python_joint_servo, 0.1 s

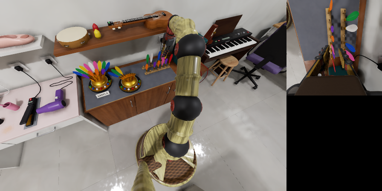R joints 20 32 14 59 5 65 -118, 763 -249 232, 19 1 -98, 98 10 19, 30. Torso joints 33. Base. Camera 43 169 809, 49 -15 -86, -29 -96 0
arm.servo_j([0.357, 0.563, 0.251, 1.021, 0.086, 1.131, -2.056])
arm.gripper.move(0.030)
torso.move(0.033)
base.move(0.000, 0.000, 0.000)

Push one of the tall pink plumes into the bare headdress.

arm.servo_j([0.382, 0.610, 0.250, 0.987, 0.101, 1.114, -2.087])
